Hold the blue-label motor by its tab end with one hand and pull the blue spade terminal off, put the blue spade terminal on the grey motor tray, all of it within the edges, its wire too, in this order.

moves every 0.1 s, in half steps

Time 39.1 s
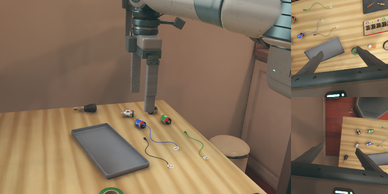C520 R488556574500600500528500404128e551503630 L500571437500600500528500404128e566509382

R504498499500500500497 L504498499500500500495
R504502493500502498500 L503500505502494500500
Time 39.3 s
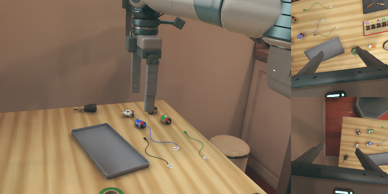C520 R488556574500600500527500404125e551503630 L501571437500600500528500404123e566509382

R505508485500506498491 L506506515504486499488
R507518470499512494500 L509514531506474499500
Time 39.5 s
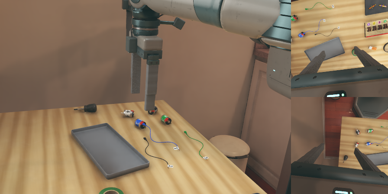C520 R489557573501600500525499403118e550503630 L501572439501600501533501405112e566510383

R510528456498520490490 L513520548510460498489
R511540442497526488500 L517524562514450497500
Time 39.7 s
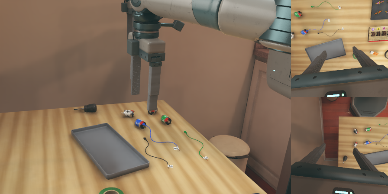C520 R489560568504600499519498402108e548503628 L502574443501600504545503411101e565511383

R513548433496532484490 L519528570516442496488
R515552425496534484500 L519530572516440496500
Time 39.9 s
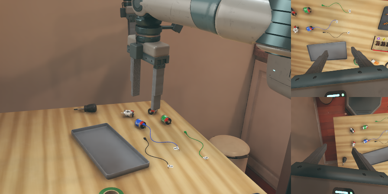C520 R490565562509600497509496400098e545503625 L503577450501600509560506420090e564512384

R517554422494536483491e461506456 L517530572516440496488
R516554420494536483500 L517530572518440496500
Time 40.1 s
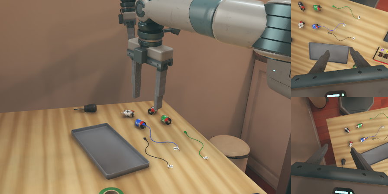C520 R491570556514599494498495400089e542504622 L505580456500599513574509433078e563514385

R514554421494536483490 L517530572518438496489
R514554421494534483500 L517532572518438496500e492518508
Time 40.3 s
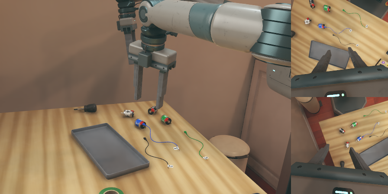C520 R492575548518598491486493401079e539505618 L506583463499598518585511449067e563516385

R514556421494534483491 L515532571516438496490
R515556423494536485500 L512532569516438496500
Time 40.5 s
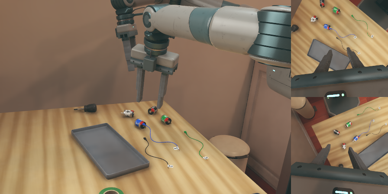C520 R493580541522597487476493403070e535507614 L507586469496597522593512466057e562517386

R515558423494536485492 L514534569518440496489
R515558423494536483500e468526458 L512536567518440496500
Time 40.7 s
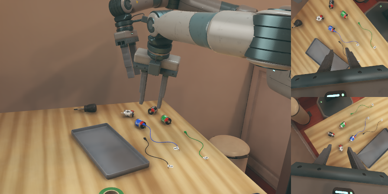C520 R494586535525595483465493407062e533509611 L508589475493596526598511485046e561519387

R515560425494536483493 L511538565518440496491
R515562426494536483500 L511540563516438496500
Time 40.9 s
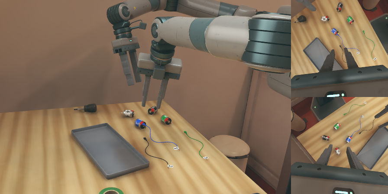C520 R495591528529593479454494411055e530511608 L509593481489595529599510504037e560520388

R516564428494536485494 L510542561516438496493
R515564433494536485500 L508542558516440498500
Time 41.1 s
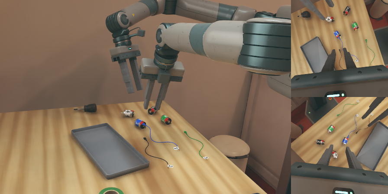C520 R496597522531592474444495417049e528514605 L510597487484594530597509523030e559522390

R516566437494536485497 L505546554516440498495
R516564445494532485500e481542474 L503550549516442496500
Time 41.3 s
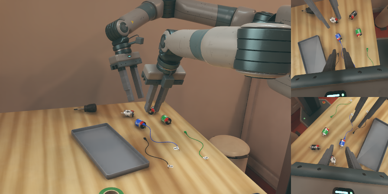C520 R497603516532590469435497424046e526518603 L510601491480593531591506541025e558524392

R514562456495528487500e484538477 L502554543516444496500
R511550469496522491500 L499552531514452497500
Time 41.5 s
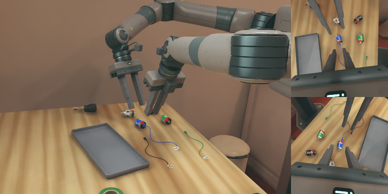C520 R498609513533588465429499429046e525521601 L510606495476592532583503556025e556528395

R510538481498516492500 L499542521510464500500
R507522488499510496500 L498526511506478501500
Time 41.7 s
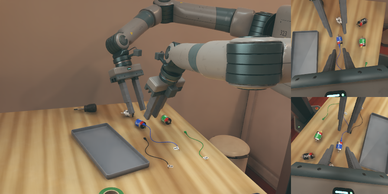C520 R499612511534587464426500432046e524524600 L510610497473591531577501564025e555532397

R505510495 L501512504
L502504500502496500500
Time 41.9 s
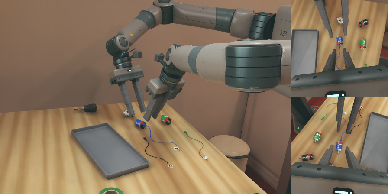C520 R499613511534587463425500433046e524525600 L509611497472591531575500566025e555533397

hold
hold
hold
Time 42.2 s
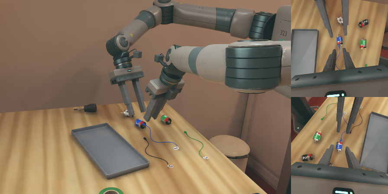C520 R499613511533587463425500434046e524525600 L509611497472591532575500566025e555533397

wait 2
R504496499 L503496497
hold
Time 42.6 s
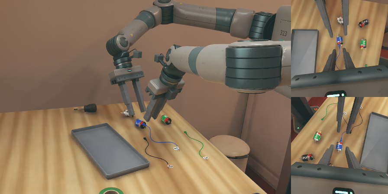C520 R499613511533587463425500434046e524525600 L509611497472591532575500566025e555533397

L503496497
R503496497
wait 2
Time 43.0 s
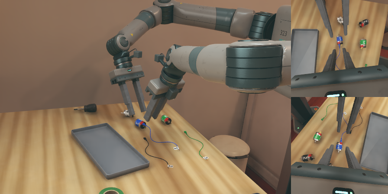C520 R499613511533587463425500434046e524524600 L510611497472591532575500566025e555533397

R509512494 L500504502
R514528489 L497512505
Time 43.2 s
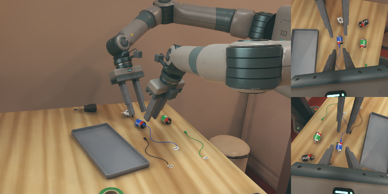C520 R499613511533587463425500434046e524525600 L509611497472591532575500566025e555533397

R519542483 L494524510e493512516
R518544481 L493530512
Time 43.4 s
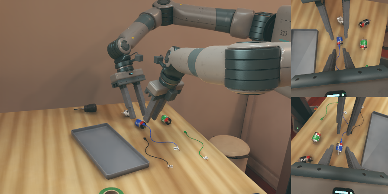C520 R501617509533587463425500433046e523526599 L509613498472591532575500566025e555534398

R519538483 L493532512
R515530486 L493530512
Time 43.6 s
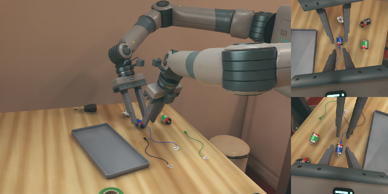C520 R502621508534587463425500433046e523528598 L508616499472591532575500566025e554536399

R510516491 L494526510
R505506495498500500460 L494522508
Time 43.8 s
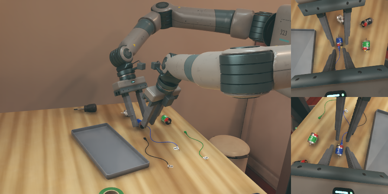C520 R503623507534587463425500433046e522529597 L507619500472591532575500566025e554538401

R504500499498500500460 L496518507
R502498500500500500460 L497514505
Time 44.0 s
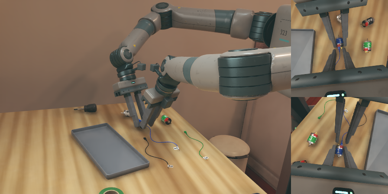C520 R503623507534586462425500433027e522530598 L506621501472591532575500566025e554539402

R502498500500500500490 L499508502500498500500
R502498500500500500490
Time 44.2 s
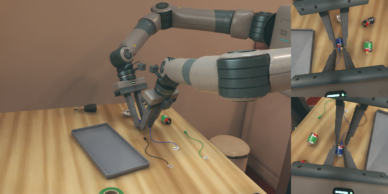C520 R503623507534586463425500433027e522530598 L506622501472591532575500567025e553540402

R502498500500500500490
hold
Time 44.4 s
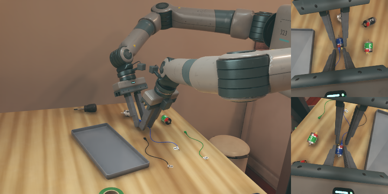C520 R503623507534586462425500433027e522530598 L506622501472591531574500567025e553540402

L504498499500500502475
hold
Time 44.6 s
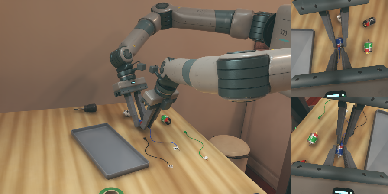C520 R503623507534586462425500433027e522530598 L506622501472591531574500567008e553540402

hold
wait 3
L505498495
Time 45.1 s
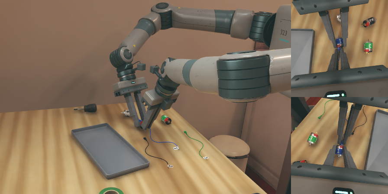C520 R503623507534586463425500433027e522530598 L506622501471590532574500567008e553540402

L508498492
L512498489
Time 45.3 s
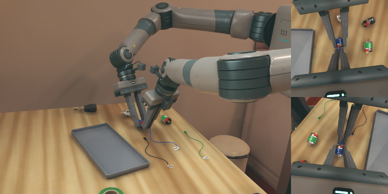C520 R503623506534586462426500433027e522530598 L506622501471590532574500567008e554540402

L515498484
R499498502 L518498481
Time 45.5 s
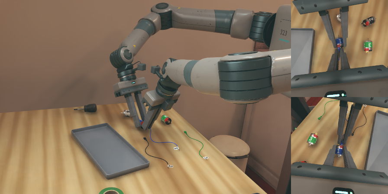C520 R504623506534586462426500433027e522530597 L507622500471590532574500567008e554541401

L520498479
L518498481
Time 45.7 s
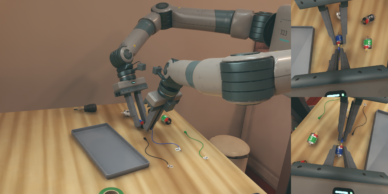C520 R503623507534586462425500433027e522530598 L509622498471590532574500567008e555540399

L513498487
L510498491
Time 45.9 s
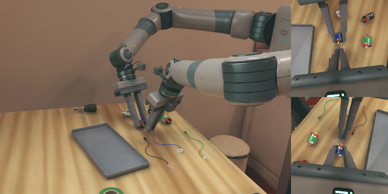C520 R503623507534586462425500433027e522530598 L510622497471590532574500567008e555540398

hold
hold
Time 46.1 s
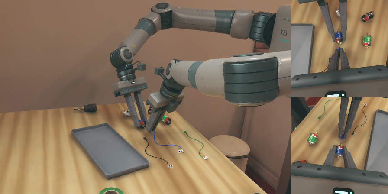C520 R503623507534586462425500433027e522530598 L510622497471591531574500567008e555540397

hold
L505480497500502498500
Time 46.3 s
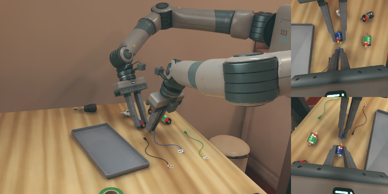C520 R503623507534586462425500433027e522530598 L510622497472591531574500567008e556540397

R502498500500500500519 L510460491498502499500
L517428484495502497500e502444489
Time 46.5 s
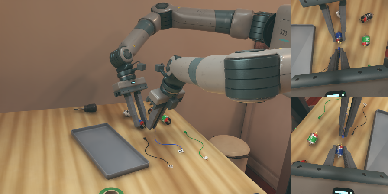C520 R503623507534586462425500433041e522530598 L511618496472591531575500566008e556538397

L524406478495504495500e507426484
Re499498496 L527386473492504494500e509410486
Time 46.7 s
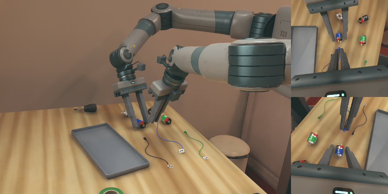C520 R503623507534586462425500433046e522530598 L513609494474592530575501566008e556532395

R502494500 L527378473492506492500
R499484502 L515376468490508492500
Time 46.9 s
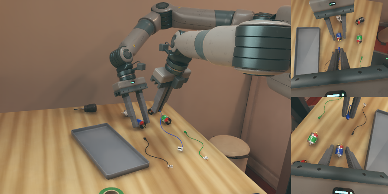C520 R503623507534586462425500433046e522530598 L515598491476593527577501564008e557524394

R494474510 L498382464488508491500
R487460515 L461406458485510489500
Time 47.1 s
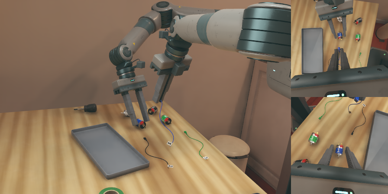C520 R502620508534586462425500433046e523529598 L514588488479595525578501562008e558516393

R484452520 L428434455485510487500
R481446523 L403464455484512485500
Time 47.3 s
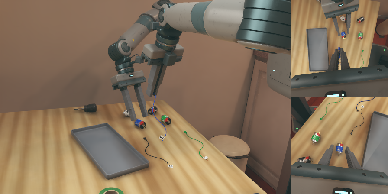C520 R500616510534586462425500433046e523527600 L506583484484597521580501559008e558513395

R479440523 L391482458485510487500
R477436524 L389494458483510490500
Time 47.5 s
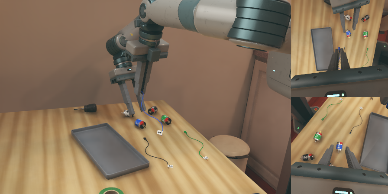C520 R498611512534586462425500433046e524525601 L496582481490598517582499557008e556513400

R477436526e506472507 L390502462484510492500
R480444521 L396516467484510493500
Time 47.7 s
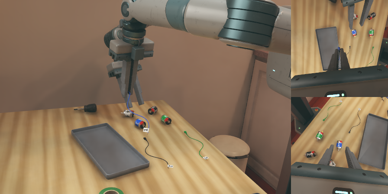C520 R496606514534586462425500434046e525523603 L486582478494599512584499554008e553514408

R487458515 L401534474486508493500
R494474508 L421558488489506496500
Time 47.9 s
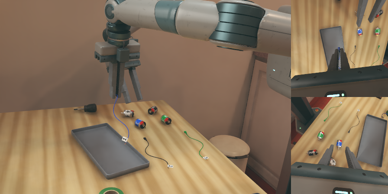C520 R495602516534586462425500433046e526520603 L478585476497600509586498552008e550516417

L441578502491504498500
L464588515
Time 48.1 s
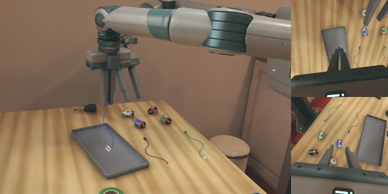C520 R494602516534586462425500433046e526520603 L473592477498600507586498551008e548521426

L480590519
L489588521
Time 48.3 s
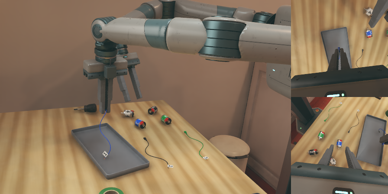C520 R494602516534586462425500433046e526520603 L471601479498600506586499551008e547526431

L491584523
L492578520
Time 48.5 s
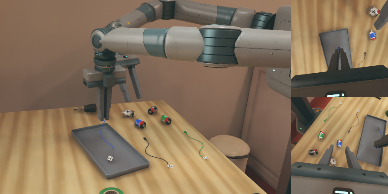C520 R494601516534586462425500433046e526520603 L470608481498600506586499551008e547531434

L494572520
L497566513
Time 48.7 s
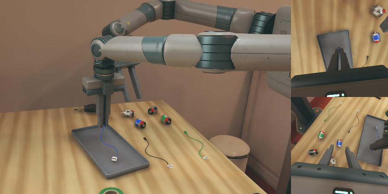C520 R494602516534586462425500433046e526520603 L469615483497600506586499551008e546536438

L498558509
L501546504
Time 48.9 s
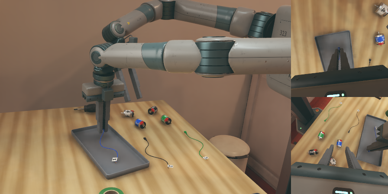C520 R494602516534586462425500433046e526520603 L469620483497600506586499551008e547539441

L502534501
L504520499
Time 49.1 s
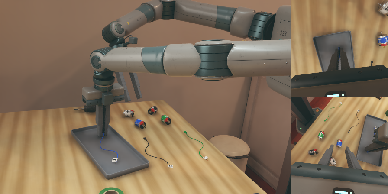C520 R494602516534586462425500433046e526520603 L468623484497600506586500551008e547542443

hold
hold
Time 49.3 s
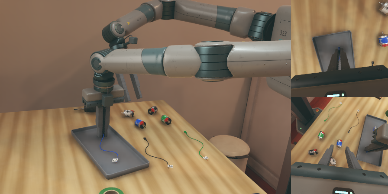C520 R494602516534586462425500433046e526520603 L468624484497600506586500551008e547542443

hold
hold
